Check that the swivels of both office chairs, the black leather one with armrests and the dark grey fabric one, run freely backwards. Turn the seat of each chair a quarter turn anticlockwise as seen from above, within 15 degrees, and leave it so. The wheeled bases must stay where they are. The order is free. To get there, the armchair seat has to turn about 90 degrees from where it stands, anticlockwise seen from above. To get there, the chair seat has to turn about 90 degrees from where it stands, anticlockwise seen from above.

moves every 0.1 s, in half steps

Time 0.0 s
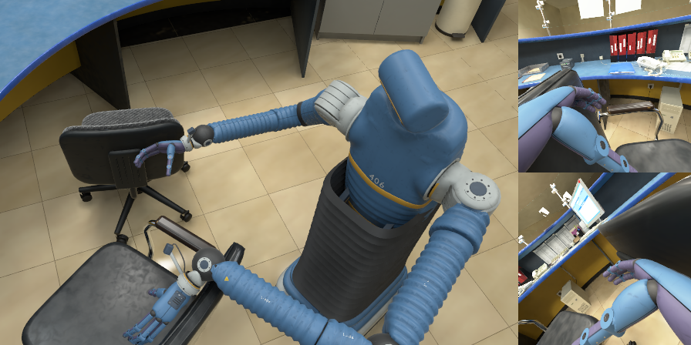C551 R433858538461516409409510540116t515473639i523611642m506611642r489611637e583863632 L453816381436576504525516596116t515527639i523389642m506389642r489389637e605787348

R502496501 L502496501
R506494491506502502500 L503480505500506500500
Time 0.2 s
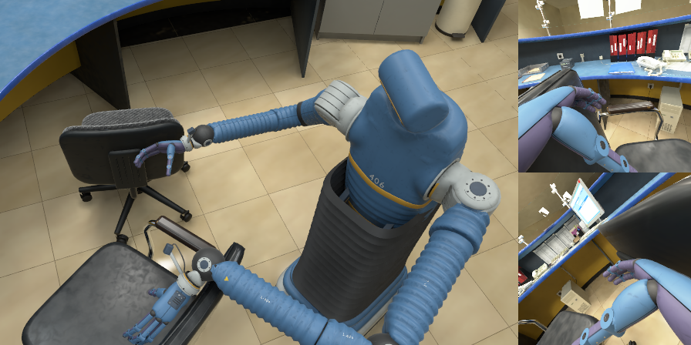C551 R433858538461517409409510541116t515473639i523611642m506611642r489611637e583863632 L453816381436577504525516595116t515527639i523389642m506389642r489389637e605787348

R515488477514506502500 L503456511501514502500
R522484465522510504500 L510428515503524505500e519470482
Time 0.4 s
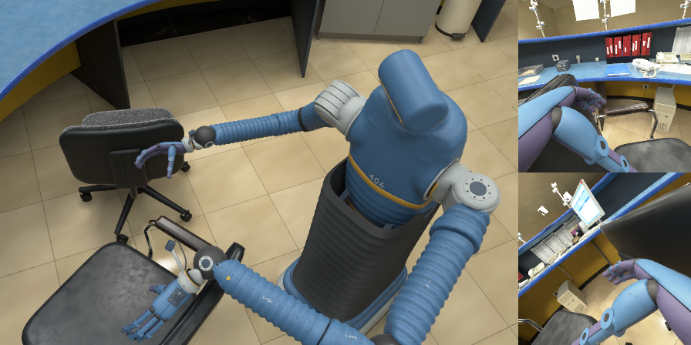C551 R434858535459522412410507544116t515473639i523611642m506611642r489612637e585867628 L453811382435576509531516594116t515527639i523389642m506389642r489388637e606786347

R529484456530512504500 L520410518505532505500e530460475
R533486455536512506500 L534400513502536507500e546462467
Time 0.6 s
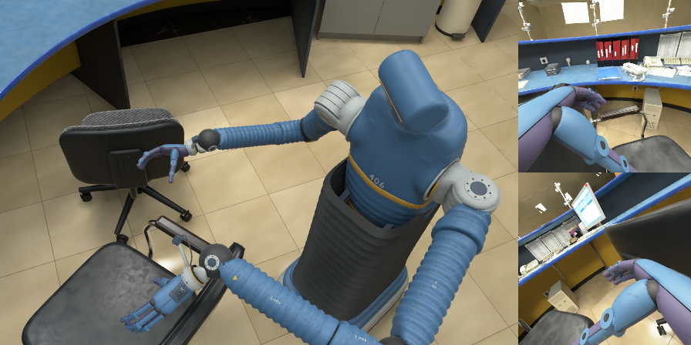C551 R437857531454531417412500548116t515473639i523611642m506611642r489612637e587874619 L455801385435574517542515590116t515527639i523389642m506389642r489388637e609781345

R534490459536514506500 L550402505500536508500e562466461
R532494467536514506500 L566412495497536510500e578472457
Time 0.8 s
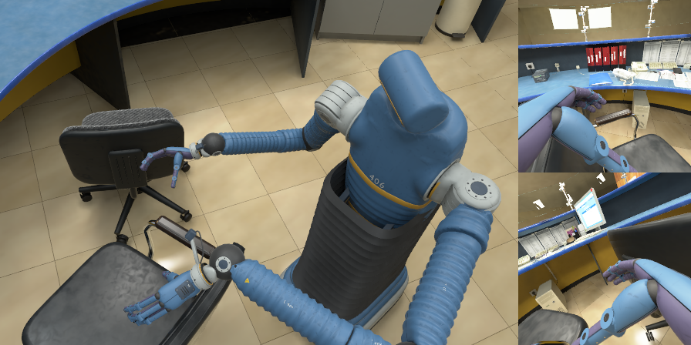C551 R440857527449541424415492552116t515473639i523611642m506611642r489612637e589879611 L460791385436573525552518583116t515527639i523389642m506389642r489388637e616778340

R533496470534514505500 L577420490497534512500e591476456
R534500476536514506500 L590436483494532513500e605484456
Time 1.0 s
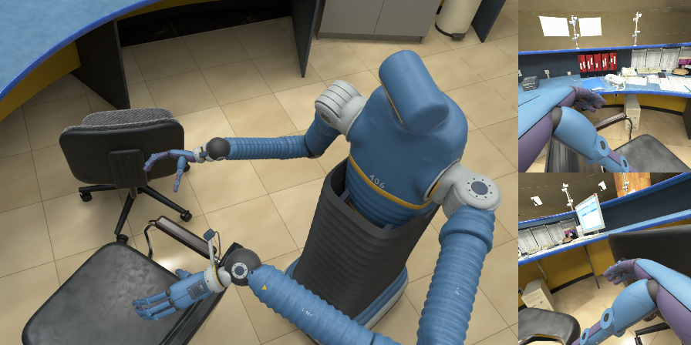C551 R443858525445549432418483555116t515473639i523611642m506611642r489612637e591883604 L469784385436570531561521576116t515527639i523389642m506389642r489388637e625775336

R532504480536514504500 L597448479492530514500e611490460
R531508486534514503500 L602464476488528515500e618498464
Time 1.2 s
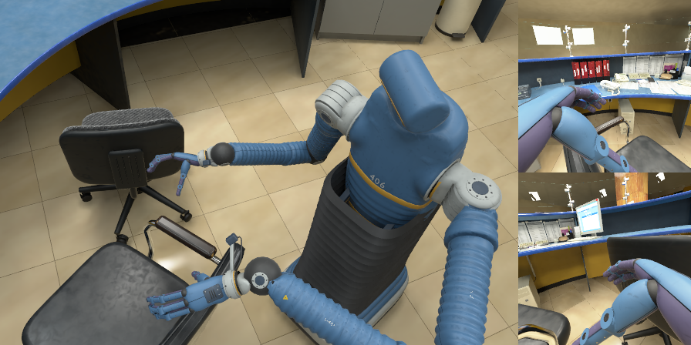C551 R446859524441557443421475556116t515473639i523611642m506611642r489612637e594885599 L479779382436568535567528569116t515527639i523389642m506389642r489388637e637773331

R529510491534514505500 L606480477485524517500e622506469
R528512495536514506500e512506487 L608496478483522516500e625512476
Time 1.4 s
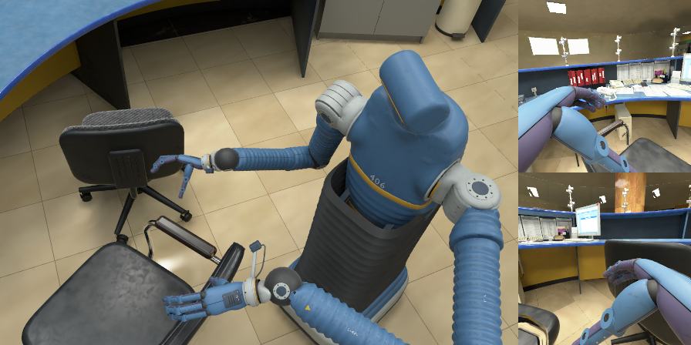C551 R449861523437562453425466557116t515473639i523611642m506611642r489612637e596887594 L490778380435567536570536561116t515527639i523389642m506389642r489388637e649773328

R527514499536514504500e498494516 L609512480481520516500e625520482
R523514506536514504500e499496510 L604530485477516515500e621530490
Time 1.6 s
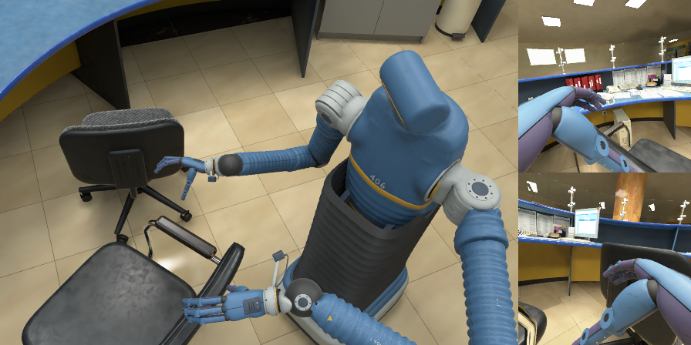C551 R452863524434567466428457555116t515473639i523611642m506611642r489612637e596887595 L501779377433566535572545553116t515527639i523389642m506389642r489388637e662775326

R520516512534514503500 L600546490473514515500e610540499
R515518514534514503500 L590562498471512515500e600550505
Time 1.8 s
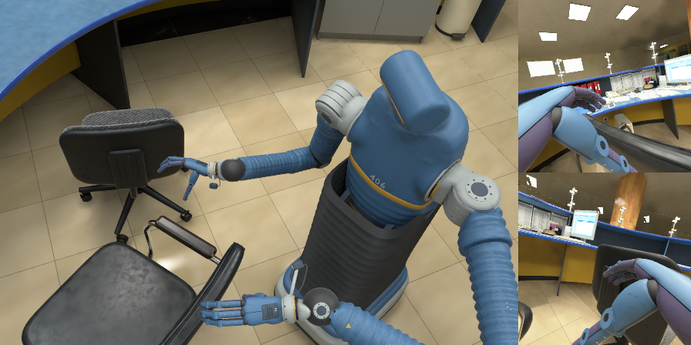C551 R453865526432569478432450553116t515473639i523611642m506611642r489612637e598887595 L511785376431565531571554545116t515527639i523389642m506389642r489388637e674779325

R507516519534512503500 L581572506470508512500
R502514523534514503500 L570580517468506512500
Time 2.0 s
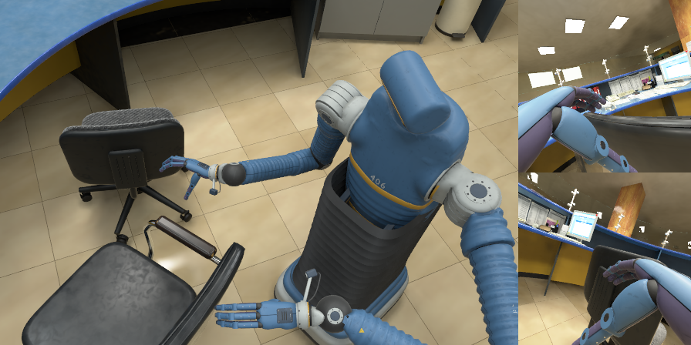C551 R454867529430571490435442549116t515473639i523611642m506611642r489612637e599887593 L519793376429565525569562537116t515527639i523389642m506389642r489388637e684785326

R494514529536514504500 L560586525468504510500
R487512534536514504500 L547592534466502509500
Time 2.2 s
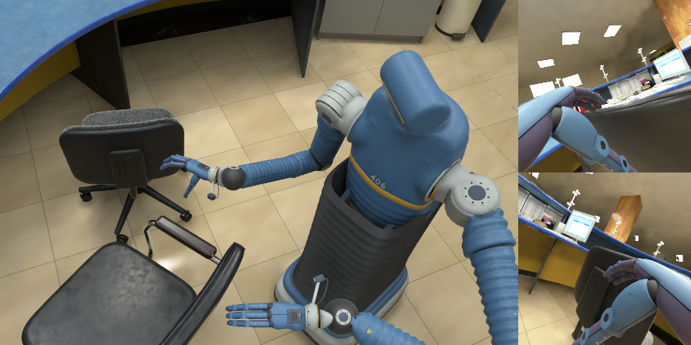C551 R453868533429570503438435544116t515473639i523611642m506611642r489612637e599888592 L525803379426565518567568528116t515527639i523389642m506389642r489388637e691793328

R477506537535514501500e472500503 L536592543465500507500e529580524
R467502537533514501500e461502500 L526590549465500505500e515574523
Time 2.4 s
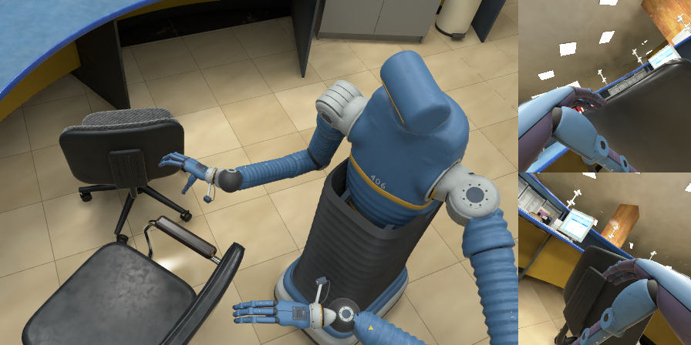C551 R450869537429569516440430539116t515473639i523611642m506611642r489612637e596888593 L528813383425565509565573519116t515527639i523389642m506389642r489388637e694802331

R457494536531514500500e462508481 L517580550467498506500e502570523
R456492533527512499500e461510477 L512568549472498503500
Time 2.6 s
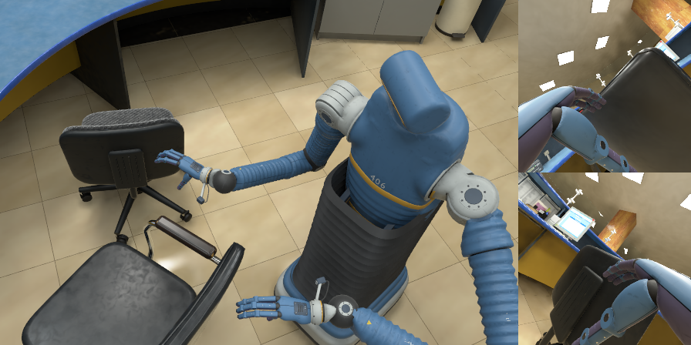C551 R446868541430566526442426533116t515473639i523611642m506611642r489612637e592888591 L530821387423564501564576511116t515527639i523389642m506389642r489388637e695809333

R459488530521510498500e456504488 L505550541477498502500
R469488521513508497500e464500496 L502532530485500500500
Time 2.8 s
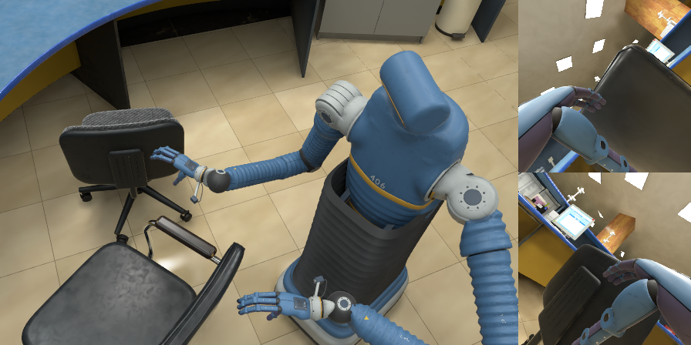C551 R442867545432565534442424530116t515473639i523611642m506611642r489612637e588889590 L530826391423564496563577505116t515527639i523389642m506389642r489388637e694814335

Re482500497 L502512515494500500500
hold
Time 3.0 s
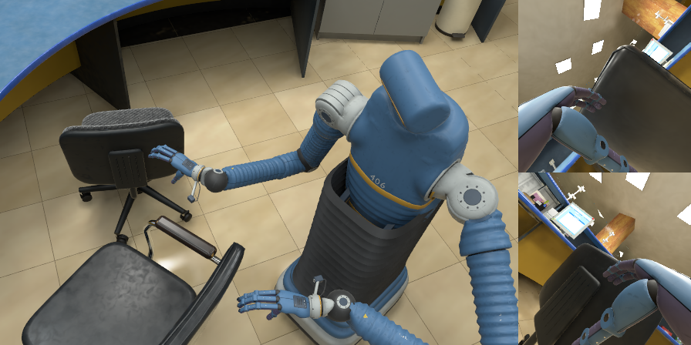C551 R441867545432565535442424530116t515473639i523611642m506611642r489612637e585889590 L530827392423563495563577504116t515527639i523389642m506389642r489388637e693816335

L502498501
hold
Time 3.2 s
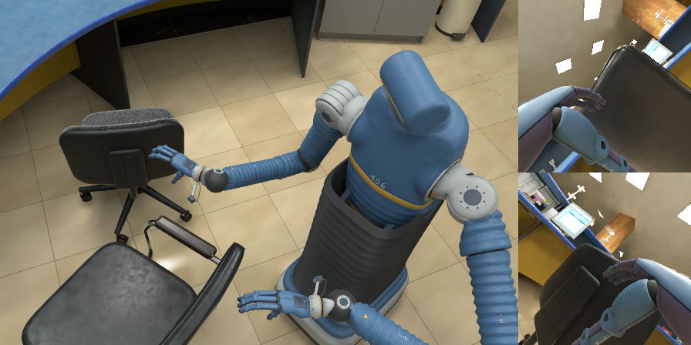C551 R441867545432565535442424530116t515473639i523611642m506611642r489612637e585889590 L530827392423563495563577504116t515527639i523389642m506389642r489388637e693816335

hold
hold
L501494502
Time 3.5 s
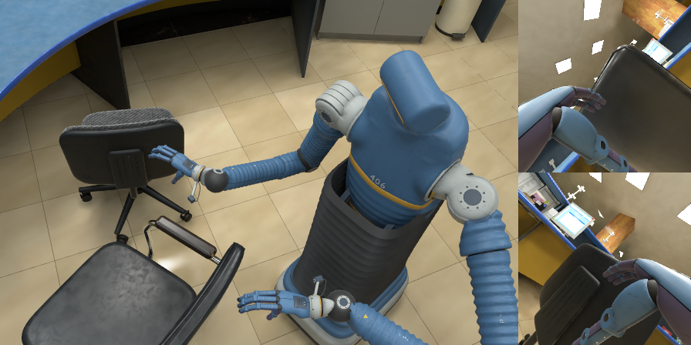C551 R441867545432565535442424530116t515473639i523611642m506611642r489612637e585889590 L530827392423563495563577504116t515527639i523389642m506389642r489388637e693816335

R501496502
hold
